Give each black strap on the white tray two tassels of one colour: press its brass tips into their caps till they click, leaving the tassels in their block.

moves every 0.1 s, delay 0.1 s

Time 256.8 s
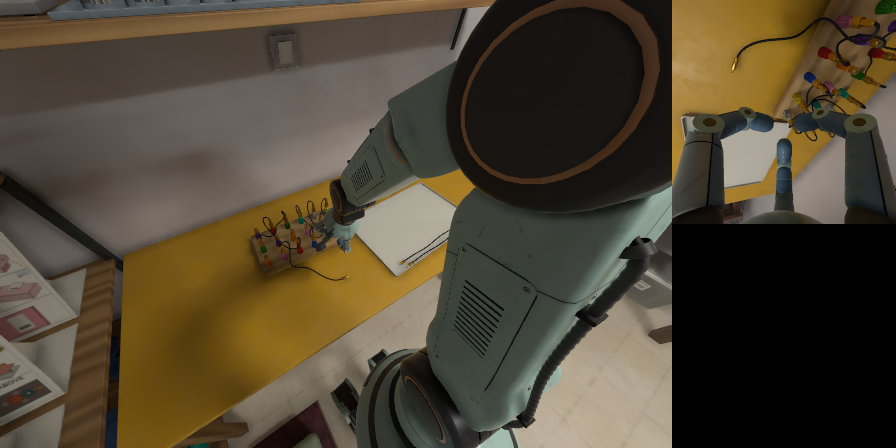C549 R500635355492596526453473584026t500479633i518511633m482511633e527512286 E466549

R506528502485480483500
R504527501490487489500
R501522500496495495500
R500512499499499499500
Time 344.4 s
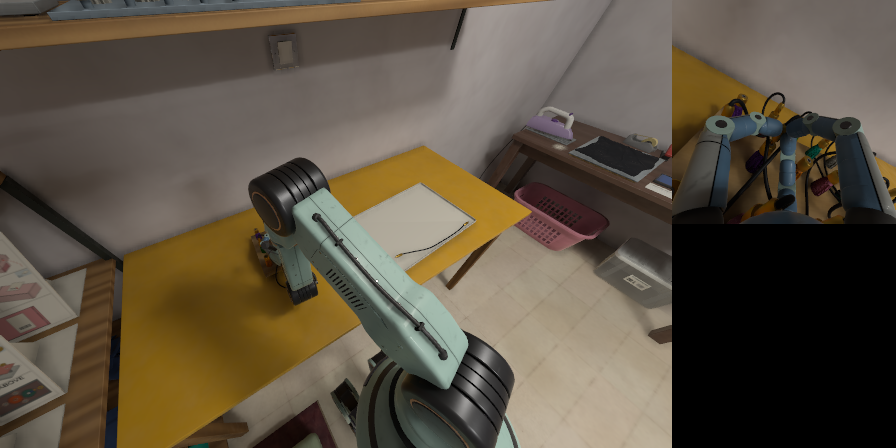C549 R445652375454504589589496546004t500489632i508507632m496508631e479563318 E466549

Ri489491491
Rt500511493i487490489m510489489
Rt500513492i485490487m511488487
Rt500513491i484489486m512487486
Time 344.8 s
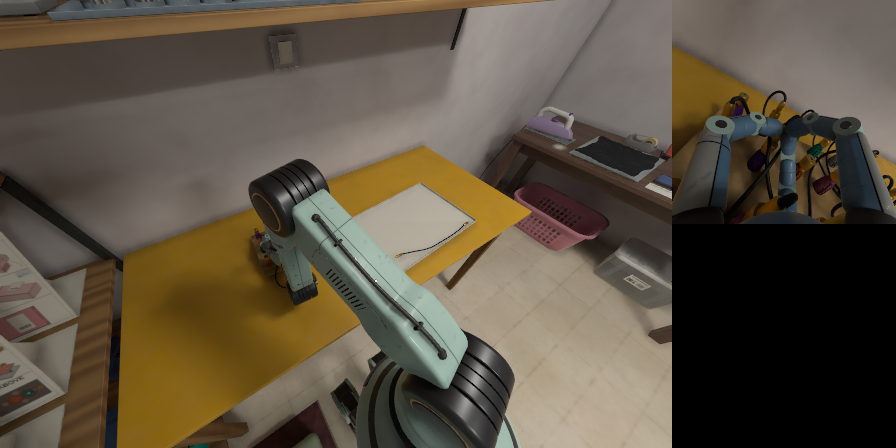C549 R445652375454504589589497546004t500489632i509507632m497508631e479563319 E466549

Rt500514491i483489485m513487485
R500504499499500501500t500515490i483488484m514486484
R500506499499500502500i482488484
R500507500499500502500
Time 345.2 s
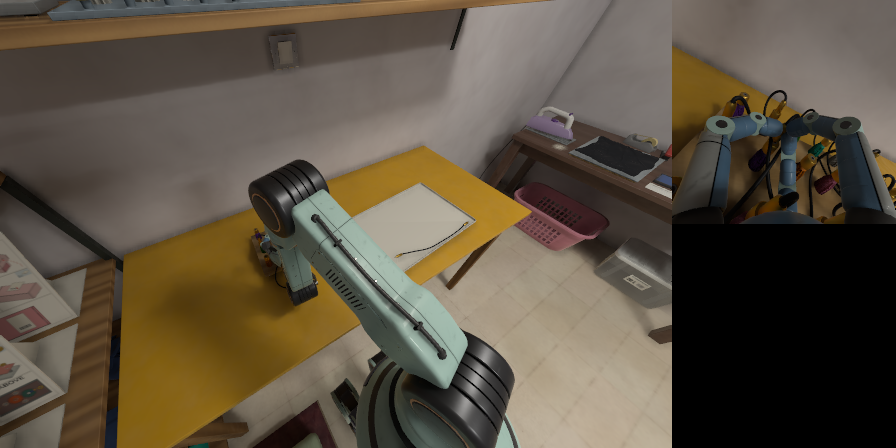C549 R444653375454504589589499546004t500489632i509506632m498508631e478564319 E466549

R501507500498500501500
hold
R500504500
hold
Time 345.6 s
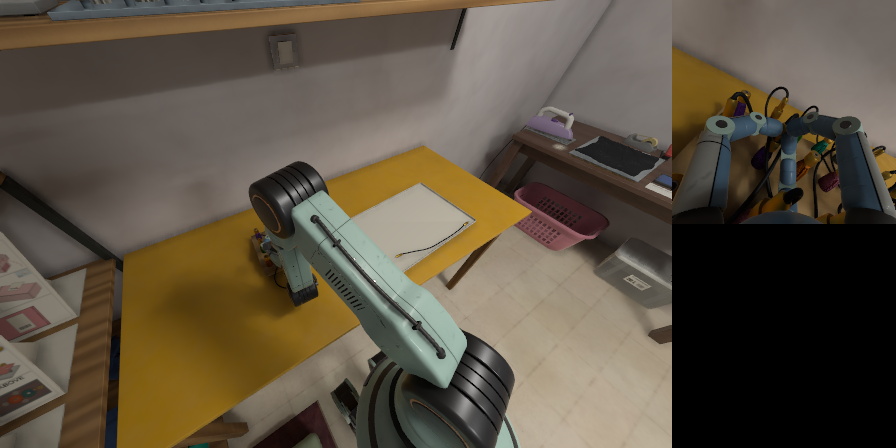C549 R445654375454505589589500546004t500489632i509506632m498508631e479565319 E466549

hold
Ri481488483m514487483
R501501500t500513491i484490486m511488486
R501500500t500503496i494496493m500494494
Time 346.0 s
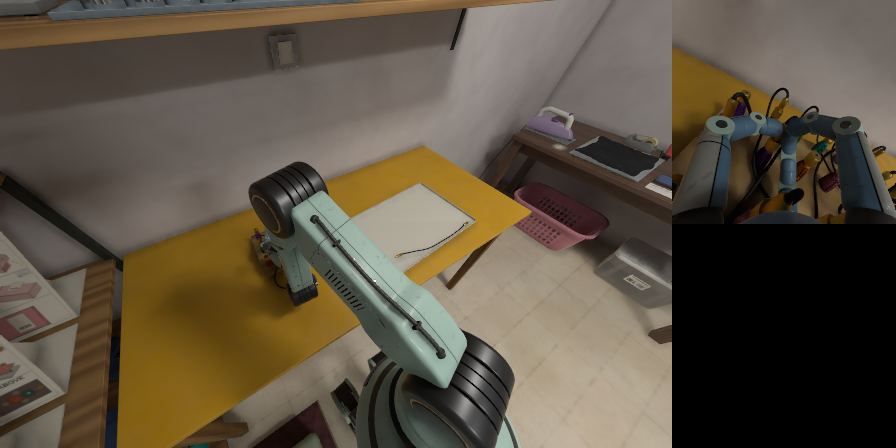C549 R445654375454505589589500546004t500489632i509506632m498508631e479564319 E466549

R500499500t500493500i505502499m488501500
Rt500490501i509504501m485503501
Rt500490502i511505502m485505502
Rt500494501i507503502m490503502
